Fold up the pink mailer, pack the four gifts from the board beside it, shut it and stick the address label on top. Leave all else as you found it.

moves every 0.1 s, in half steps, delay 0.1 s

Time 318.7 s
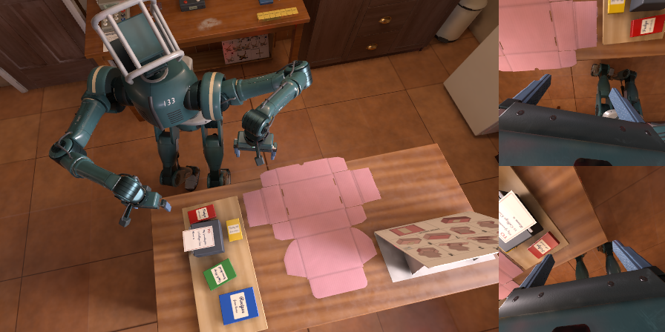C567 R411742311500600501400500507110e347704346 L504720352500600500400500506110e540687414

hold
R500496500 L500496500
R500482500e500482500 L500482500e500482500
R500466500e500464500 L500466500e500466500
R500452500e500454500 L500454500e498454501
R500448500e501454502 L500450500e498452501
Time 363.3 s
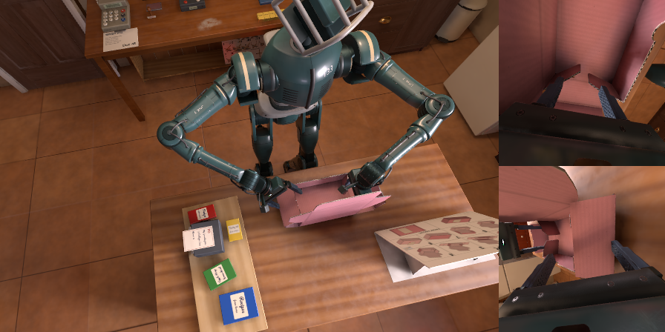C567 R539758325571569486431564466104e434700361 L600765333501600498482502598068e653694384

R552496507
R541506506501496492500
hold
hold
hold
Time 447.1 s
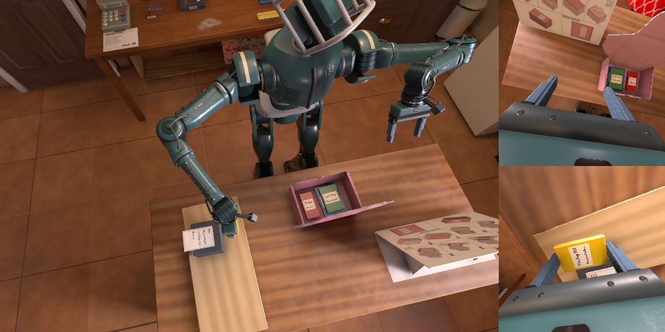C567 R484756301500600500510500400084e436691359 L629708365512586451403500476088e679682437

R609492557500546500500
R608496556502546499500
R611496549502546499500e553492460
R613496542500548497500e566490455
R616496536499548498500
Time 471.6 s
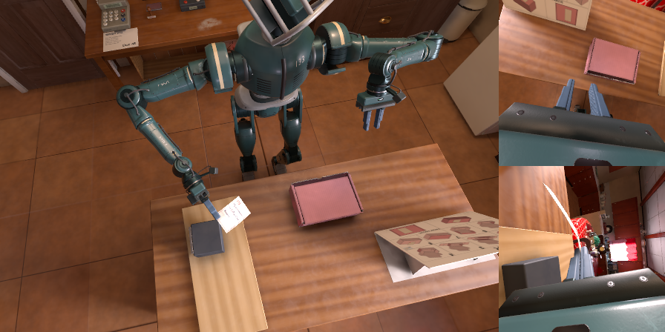C567 R476734300564525427515403479000e394698397 L604708375512587451403500476028e654684445

R647496521497442502500e549548424
R645496525496442501500
R642500527497442502500 L494504495
R643498529497444502500 L469518466508500501500
R642498527496446501500 L441532434515502504500
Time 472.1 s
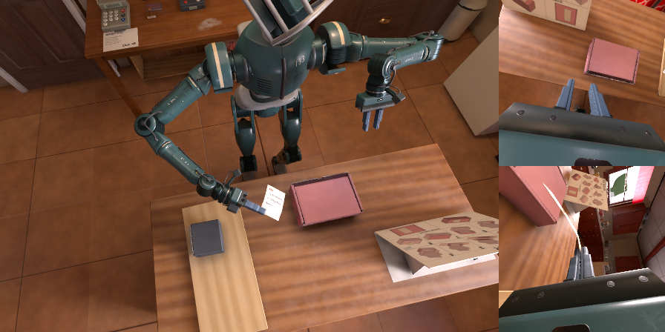C567 R516733306592525470524403493000e409710376 L603709374512587452403500476028e654684444

R639500527498448501500 L425540418518502505500
R637502528500452500500 L422542418518502505500
R636504533503458500500 L423540419518502505500
R629512534504464499500 L425540418515502504500e433500395
R596540525504478495500 L424542417515502504500e429500406
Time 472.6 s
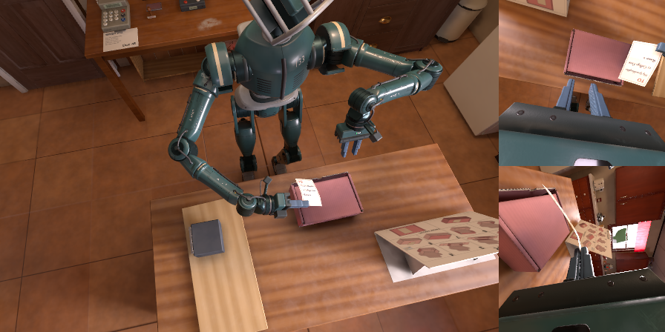C567 R553733314596524513524403504000e439717357 L583719352508594467402500478028e643683412

R559572514503492490500 L427544422516502506500
R531582505504500488500 L437554435513502505500
R517572500502502489500 L451570449510502503500
R508560494503502493500 L472590468506502501500
R505550487502500496500 L488606484
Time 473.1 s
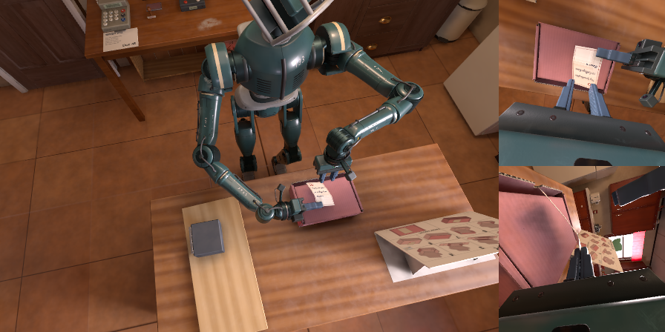C567 R566752317597515520515401503000e460731358 L567738334505598480402501480028e625689390

R502540486500500497500 L497616495
R503530490 L499612498e498548501
R501516494 L500582500
L500546500
L501528502
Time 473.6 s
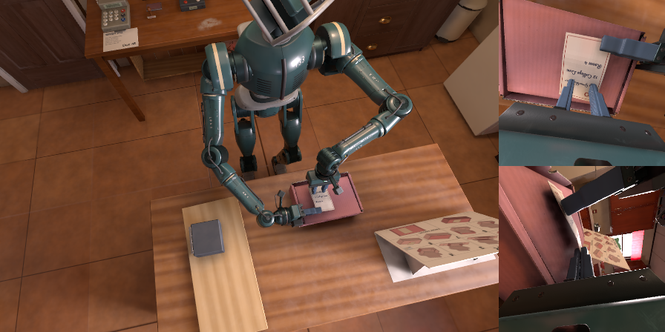C567 R567759315597514520513401502000e466733359 L566761334505598480402501480028e624700390

L502522499
L501514502
hold
hold
hold
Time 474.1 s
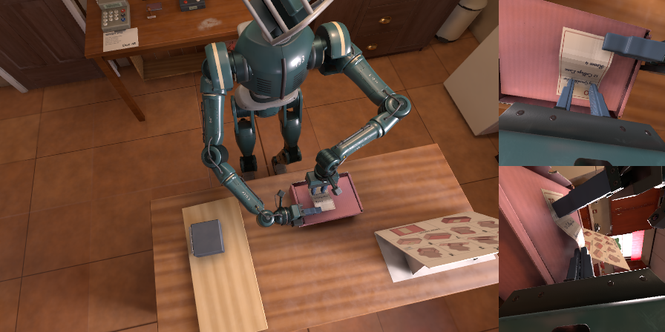C567 R566759315597514520514401503000e466733359 L566763334505598479402500480028e624701390

hold
R499502496
hold
hold
hold
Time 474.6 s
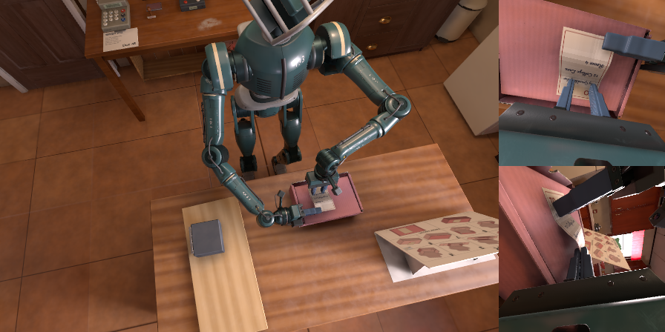C567 R567759315597514520514401503000e466733359 L566763334505598479402500480028e624702390

R499500498500500500514
R499500498500500500509
hold
hold
R488502496
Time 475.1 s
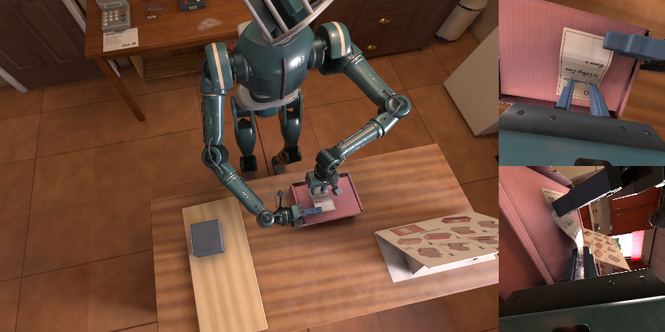C567 R567759315597514520514401503008e466733359 L566763334505598479402500480028e624702390

R471500494
R451500490
R435498487
R429476489499500506540 L502502496
R432438497497500517540 L505480487
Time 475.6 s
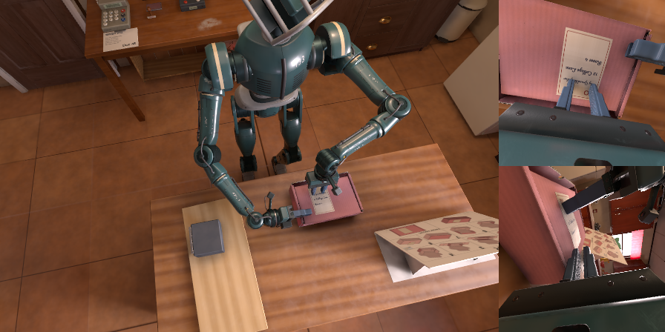C567 R555758312597514520514401503008e458733359 L566763334505598479402500480028e624702390

R441408503495500523540e411422485 L507470468
R449396504496500522536 L510482451
R460392502497500520500 L509508454
R470390496497498520500 L504532475
R480412497498498514500 L501532494
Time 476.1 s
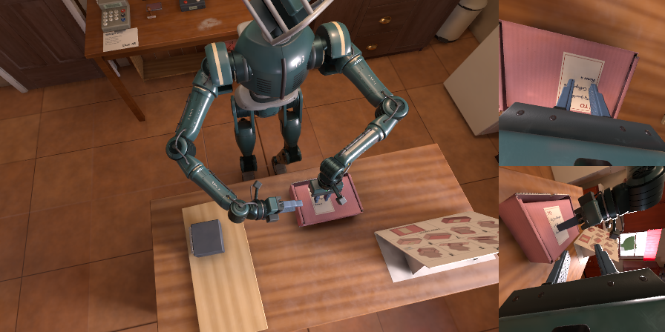C567 R540729312592535519534406507055e437710355 L568763324505598480402501480028e620701387

R492456499 L500518503
L500502497
L504480488
L507470468
L508482453
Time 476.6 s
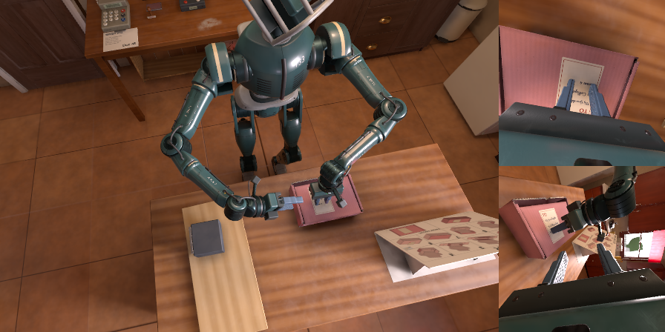C567 R539724312591538519537407507055e436707355 L569761322505598480402501480028e619701387

L508506455
L505520477
R500500500 L501524494e497504500
L500522500
L500514500
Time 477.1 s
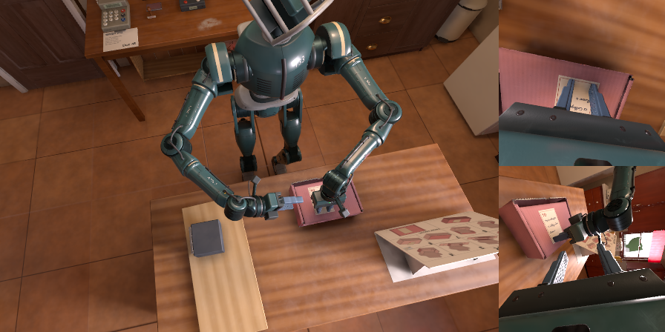C567 R539724312591537519537407507055e436707355 L570763315505598479402501480029e615701384

hold
L500514500501500502500
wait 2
L506472505501500502537
L513430515
L526408530496500501500
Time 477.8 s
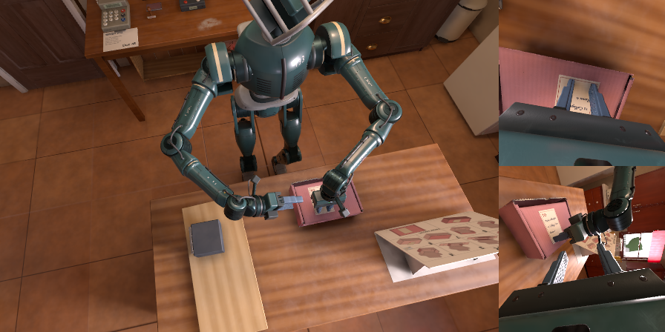C567 R539724312591537519537407507055e436707355 L570761316504598480402500480032e616701384

L539418548494500499500
L553432561493500497500e570464551
L560440571493500497500e575468565
L563444575492500499500e575474575
L564444577494500499500e567478578
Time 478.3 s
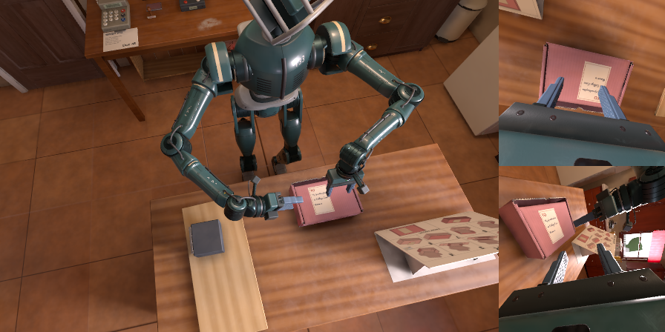C567 R539724312591537519536407507055e436707355 L582740329505597475402500480066e632691396

L564442577494500499500e561480582
L563444575493500497500e553480585
L564444577493500497500
L559448573494500499500
L537468545
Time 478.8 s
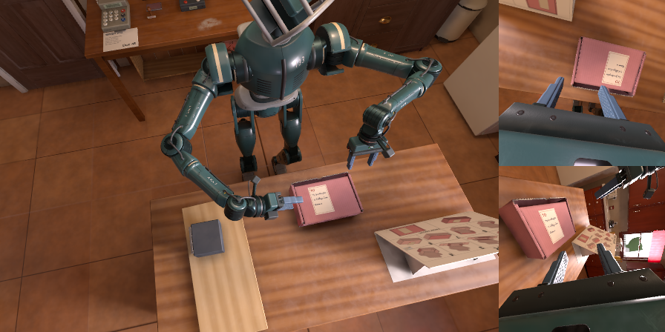C567 R539724312591537519537407507055e436707355 L598725349506594468402500480066e648686419

L513490515
hold
hold
hold
hold
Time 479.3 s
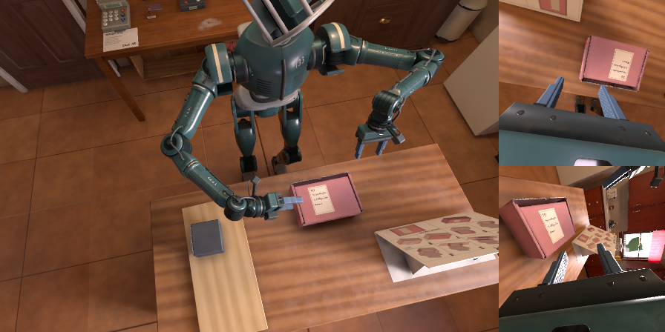C567 R539724312591537519537407507055e436707355 L603721355506594467402500480066e651685426

L500500500
hold
hold
hold
hold
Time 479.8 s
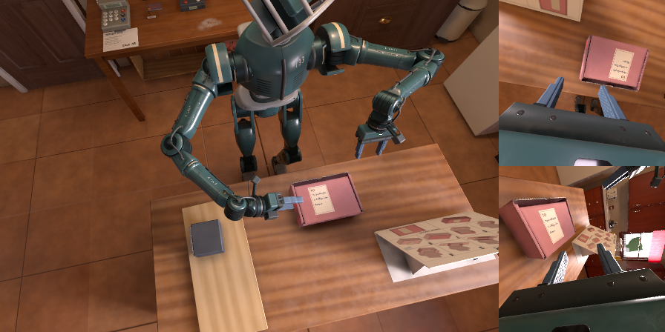C567 R539724312591537519537407507055e436707355 L603721355507594467402500480066e651685426

hold
hold
hold
hold
hold
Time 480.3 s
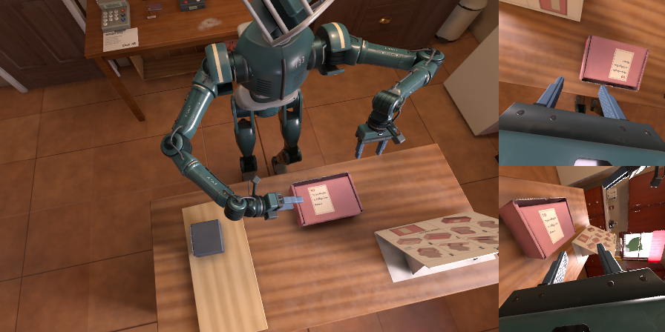C567 R539724312591537519537407507055e436707355 L603721355507594467402500480066e651685426

done
